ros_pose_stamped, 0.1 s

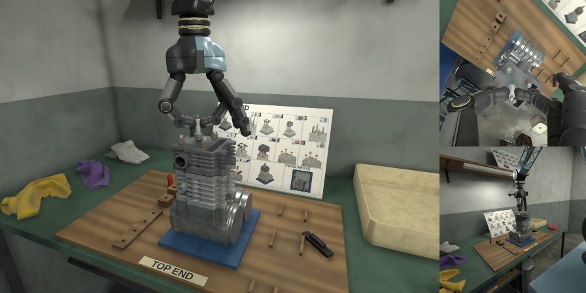R 627 -124 299, 1 0 -100, 65 -76 1, 5, tips 0 -17 158, 30 94 177, 0 11 159, -30 95 176. Base. Camera 204 -407 442, 82 45 -35, 48 -88 -1
pose: {position: {x: 0.6273, y: -0.1240, z: 0.2989}, orientation: {x: 0.938, y: 0.346, z: 0.004, w: 0.001}}
gripper: {position: 0.0048}
thumb: {thumb_x: 0.0000, thumb_y: -0.0167, thumb_z: 0.1576}
index: {index_x: 0.0303, index_y: 0.0942, index_z: 0.1765}
middle: {middle_x: 0.0000, middle_y: 0.0114, middle_z: 0.1594}
ring: {ring_x: -0.0303, ring_y: 0.0945, ring_z: 0.1765}
base: {forward: 0.0000, left: 0.0000, turn_left: 0.000}

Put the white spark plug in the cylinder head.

pose: {position: {x: 0.6273, y: -0.1243, z: 0.2988}, orientation: {x: 0.987, y: 0.164, z: 0.003, w: 0.003}}
gripper: {position: 0.0000}
thumb: {thumb_x: 0.0000, thumb_y: -0.0114, thumb_z: 0.1552}
index: {index_x: 0.0303, index_y: 0.0941, index_z: 0.1766}
middle: {middle_x: 0.0000, middle_y: 0.0026, middle_z: 0.1544}
ring: {ring_x: -0.0303, ring_y: 0.0945, ring_z: 0.1766}
